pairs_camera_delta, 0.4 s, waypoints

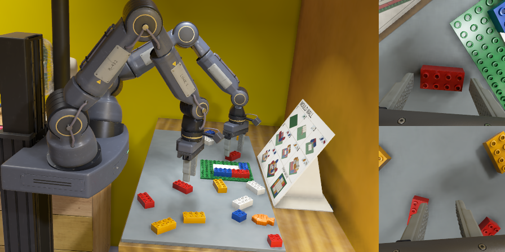R 0 153 1333, -7 95 32, -37 27 -89, 39. L 177 98 1703, -7 95 32, -66 20 -73, 80. Base. Camera 666, 7 -95 -32

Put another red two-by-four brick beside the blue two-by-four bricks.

R: position x=+0 y=+0 z=+0 | L: position x=-1 y=+12 z=+4 rotation rx=+0.0 ry=+0.0 rz=-0.1 grip=-29 | base forward=+0 left=+0 turn_left=+0.0
